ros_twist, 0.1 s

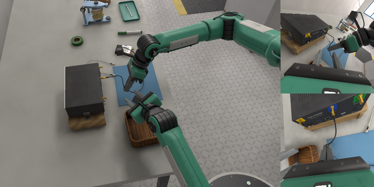R 581 -468 90, 45 23 -86, 7 -97 -22, 1. L 564 -383 137, 41 -82 -40, -81 -53 26, 36. Camera 593 180 907, -6 -60 -80, -99 11 0

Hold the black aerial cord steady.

right_twist: {linear: {x: 0.023, y: 0.076, z: 0.078}, angular: {x: 0.01, y: 0.01, z: -0.50}}
right_gripper: {position: 0.000}
left_twist: {linear: {x: 0.000, y: 0.000, z: 0.000}, angular: {x: 0.00, y: 0.00, z: 0.00}}
left_gripper: {position: 0.036}
